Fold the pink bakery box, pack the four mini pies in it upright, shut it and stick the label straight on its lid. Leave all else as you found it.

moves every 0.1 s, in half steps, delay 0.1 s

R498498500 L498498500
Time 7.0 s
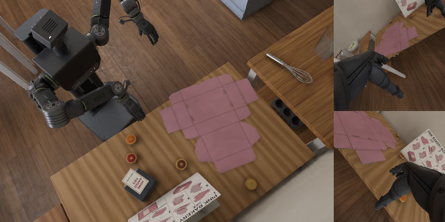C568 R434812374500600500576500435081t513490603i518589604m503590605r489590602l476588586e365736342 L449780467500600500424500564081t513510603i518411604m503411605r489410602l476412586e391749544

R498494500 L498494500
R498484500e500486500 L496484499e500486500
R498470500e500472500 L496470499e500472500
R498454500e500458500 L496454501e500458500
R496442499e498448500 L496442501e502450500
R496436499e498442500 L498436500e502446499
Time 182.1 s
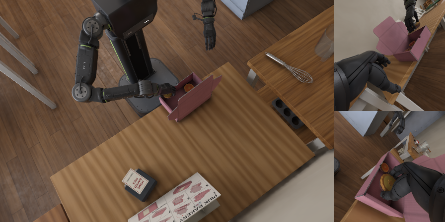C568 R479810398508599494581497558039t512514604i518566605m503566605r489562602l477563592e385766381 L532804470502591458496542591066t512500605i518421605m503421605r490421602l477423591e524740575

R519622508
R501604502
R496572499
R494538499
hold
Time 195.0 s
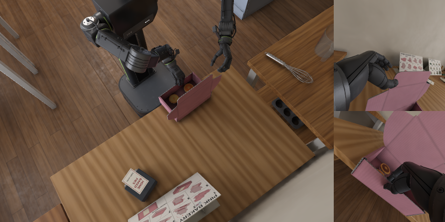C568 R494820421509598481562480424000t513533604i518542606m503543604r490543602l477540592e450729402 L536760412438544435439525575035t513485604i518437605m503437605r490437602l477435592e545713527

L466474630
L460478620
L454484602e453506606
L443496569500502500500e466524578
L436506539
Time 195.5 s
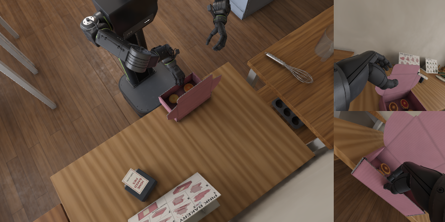C568 R494820421509598481561479424000t513533604i518542606m503543604r490543602l477540592e449729402 L530755438438544435439525575036t513485604i518437605m503437605r490437602l477435592e537719555

L432516519
L436522493500500500500
L435530460500502500500e501722476
L451528427e506724428
L491520404
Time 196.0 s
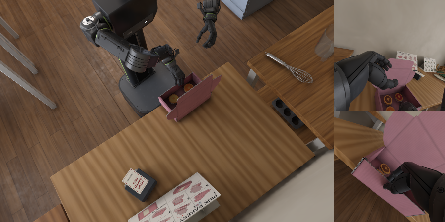C568 R494820421509598481561479424000t513533604i518542606m503543604r490543602l477540592e449729402 L518760438439544434438525574036t513485604i518437605m503437605r490437602l477435592e537754556

L539506392
L572498393
L585494397
L593494400
L584494413
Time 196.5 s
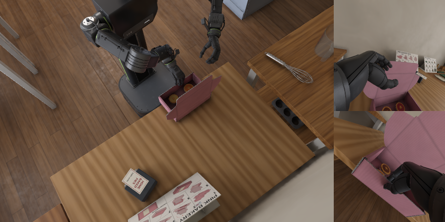C568 R494820421509598481561479424000t513533604i518542606m503543604r490543602l477540592e450729402 L528761416437544436440525576036t513485604i518437605m503437605r490437602l477435592e541769531

L554494445
L526496475
hold
hold
hold
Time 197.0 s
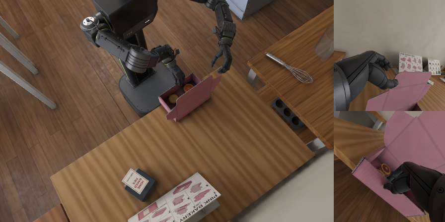C568 R494820421509598481561479424000t513533604i518542606m503543604r490543602l477540592e450729402 L536761406437544436440525576036t513485604i518437605m503437605r490437602l477435592e541770523

hold
hold
hold
L500500500
hold
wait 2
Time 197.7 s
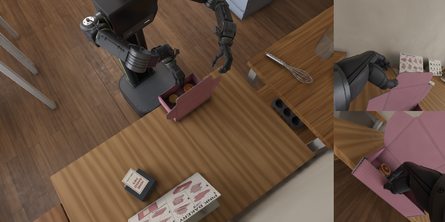C568 R494820421509598481561479424000t513533604i518542606m503543604r490543602l477540592e450729402 L537761406438544435439525575036t513485604i518437605m503437605r490437602l477435592e541770523

L481508485500502500500t500499500i500502500m500502500r500502500l500502500
L464518469t500495500i500505500m500505500r500505500l500505500
L451526456500504500500i500505500l500505500
L449526453500504500500i500505500m500505500r500505500l500505500
L463518467t500497500i500505500m500505500r500505500l500505500
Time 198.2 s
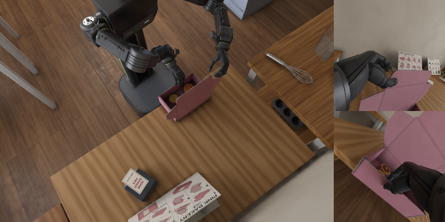C568 R494820421509598481561479424000t513533604i518542606m503543604r490543602l477540592e450729402 L531765400436544437441525577026t513480604i518442605m503442605r490442602l477440592e540774517

Lt500497500i500505500m500505500r500505500l500505500
Lt500497500i500506500m500505500r500505500l500505500
Lt500497500i500506500m500505500r500505500l500505500
Lt499497500i500506500m500505500r500505500l500505500
Lt499496500i500506500m500505500r500505500l500505500
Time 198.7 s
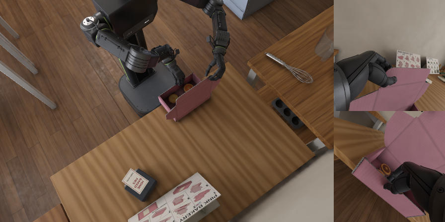C568 R494820421509598481561479424000t513533604i518542606m503543604r490543602l477540592e450729402 L529766398436544437441525577014t513476604i518450606m503449605r490450602l477448592e539775515

Lt500496500i500506499m500505500r500505500l500505500
Lt500496500i500507499m500505500r500505500l500505500
Lt500496501m500505500r500505500l500505500
Rm501489493r501492495 Lt500496500i500503500m500504500
Lt500499500i500501500m500501500r500503500l500503500
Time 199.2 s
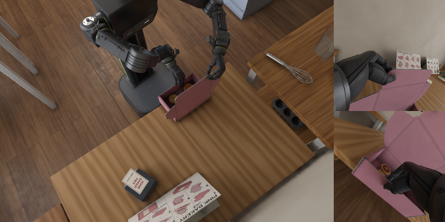C568 R494820421509598481561479424000t513533604i518542606m504543604r490543602l477540592e450729402 L529766398436544437441525577002t513471605i518457606m503457605r490457602l476455592e539775515

Rm501490494 Lt502484494i499509496m501503498r500505500l501505500
Rm499492496r501493496 Lt504470485i498518491m501507496
Lt506462475i498523486m501510493
Rm502489493 Lt505465477
Rt505538474m500490494 Lt505465477i497526485m501511494r501507496
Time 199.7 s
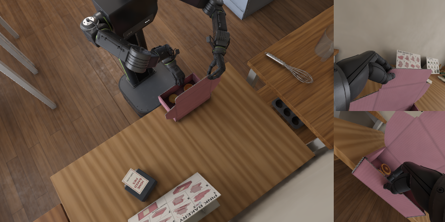C568 R494820421509598481561479424000t513534604i518543606m504543604r490543602l477540592e450729402 L529766398436544437441525577000t514466603i517456605m504458604r489460603l477460592e539775515

L496496501
Lr502507496
hold
hold
L484502515488500489500
L475508529476500480500
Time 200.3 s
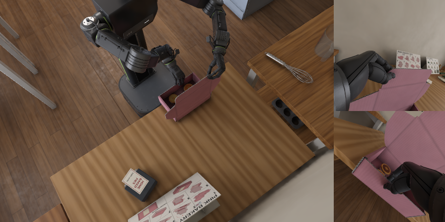C568 R494820421509598481561479424000t513534604i518543606m504543604r490543602l477540592e450729402 L529766398436544437441525577000t514467603i518457606m503459604r490462602l477460592e539775516

L466512539467500472500
L464512541464500471500
L462516540464502471500t503465477r501504498
L460518538464502471500e517458549
L463520537466500472500e534430541
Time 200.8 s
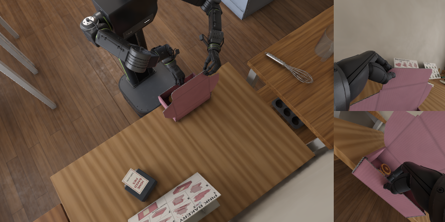C568 R494821421509598481561479424000t513534604i518543606m504543604r490543602l477540592e450729402 L523767406444538427449554567000t515466603i518456606m503460604r490463602l477460592e537776527

L467522537466498472500t502466478i497528484
L464522539466500472500
L462522539466500472500
L462522539466502472500
L465522537464502471500
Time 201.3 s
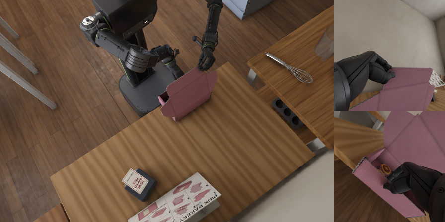C568 R494821421509598481561479424000t513534604i518543606m504543604r490543602l477540592e449729402 L517771414451528417462579549000t515466603i517456606m503460604r490463602l477460592e540769534

L468524534464502471500t501467479i497529483
L471526528462502471500
L474530523462500469500
L477532519462500469500
L483532512467500474500t500466479r500501500
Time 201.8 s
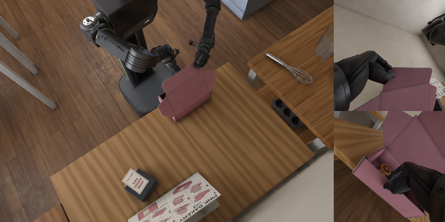C568 R494820421509598481561479424000t513534604i518543606m504543604r490543602l477540592e449729402 L512775421455514412481595525000t515466603i518456606m503461604r490465601l477460592e538773534

L488532506470500477500
L494532501474500480500
L497534495476500480500t498467479i497530482r500501499
L508528481479500483500
L518522465483500484500
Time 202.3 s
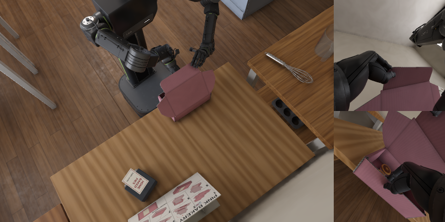C568 R494820421509598480561479424000t514534604i518543606m504543604r490543602l477540592e449729402 L510780423456502410496600504000t515465603i518456606m503459605r489462602l477460592e536778529

L527514455485498486500t499468480m502512493r502506497
L529514453487498487500
L531514454490498490500t500468480i497528483m502514492r503510495
L529514455494500492500
L530514458495500495500t501466479i497525485m501513492r503513493e497502442
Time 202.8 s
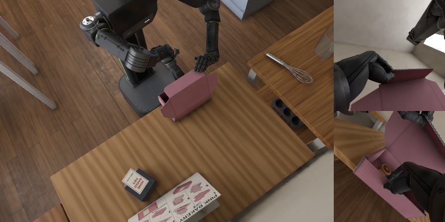C568 R494820421509598481561479424000t514534604i518543606m504543604r490543602l477540592e449729402 L516782415456495410506599491000t512468604i518459605m503457605r488457604l477460592e535781517

R500500500 L528512459t502465478i497523486
R507500489e491512488 L524504469511498507500t503464478r505516492
R516500477e483520478 L518494477525498518500
R522500468r500494497e473528467 L514482485533500524500t505464478i497521487r506517491
R525498463e476526472 L511476488537500527500r502515492
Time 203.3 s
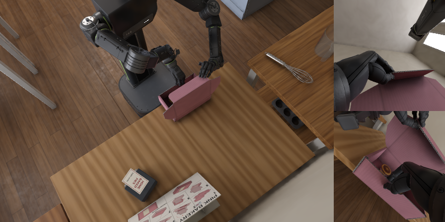C568 R496820419509598481561480424000t514534604i518543606m504543604r490543601l477540592e447731399 L521782408457497410503600495000t510469604i518461604m504457605r490455605l477460592e536779513

R523500462e477518476 L509474490537500527500
R525498465 L506476491535500527500t506464478i497520488m500512493r504515492
R516500477 L504484493526500520500r502513493
hold
R501498496
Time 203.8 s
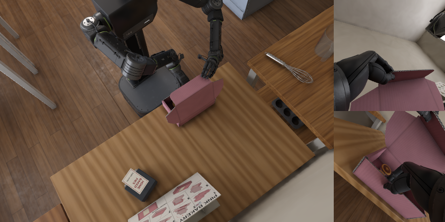C568 R500821413509598481561480424000t514534604i518543606m504543604r489543602l477540592e444734395 L522778406456510411486597518000t511469604i518460605m505459605r487458603l477460592e539775518

Lm500510494r506514493
hold
hold
L498498500500500500500
Lm503511494r503512493
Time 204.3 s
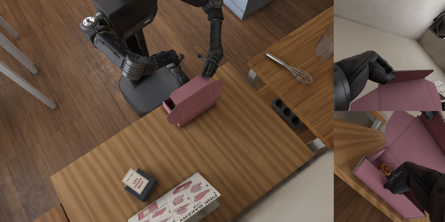C568 R501820413509598481561479424000t514534604i518543606m504543604r489543602l477540592e444734395 L522777406456511411486597519000t511469604i518460605m502459605r489458604l477460592e539775518

hold
Lr504513492
L498502500
hold
Rt502521490i498487494m500494497r501496498 Lt502479491i498511494m501505497r502507497
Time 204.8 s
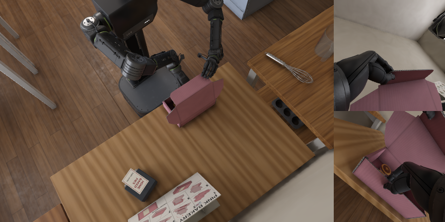C568 R501821412509598481561479424000t514534604i518543606m504543604r489543602l477540592e444734395 L522777406455510411486597518000t511469604i518460605m503459605r488459603l477460592e539775518

Rt501500500i500499500m500499500r500499500 Lt499500500i500501500m500501500r499500500
R498498500t500499500i499501500m500501500r500501500l500501500 Lt500501500i500499500m500499500r499499500l500499500
Rt500499500i499502500m500502500r500502500l500502500 Lt499501500i499499500m500498500r500498500l500498500
Rt500499500i500502500m500503500r500503500l500503500 Lt500501499i500496500m500498499r500498500l500497500
Ri500503500m500503500r500503500l500504500 Lt500502499i500496500m500497499r500497500l500497500
Rt499493500i499511500m500509501r500508500l499512500 Lt501507500i500487500m500490500r500489499l499488501
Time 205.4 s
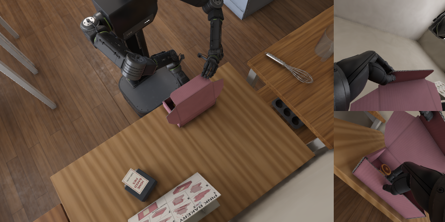C568 R501820412509598481561479424003t514530605i519546606m505546604r489545602l477543592e444733395 L522777406456510411486597519002t511472604i518459605m503456605r487456604l477458592e539775518

Rt499486500i499515500m500514501r500510500l500515500 Lt501512501i501479498m500487501r501487499l500480500
Rt499486500i499515500m499515501r500514500l500519500 Lt501513501i500473496m500486501r501484499l500482500
Ri500509499r500512500 Lt501507500i499483498m500488500r501489499l500491500
Li499496501r502493499l500494499
hold
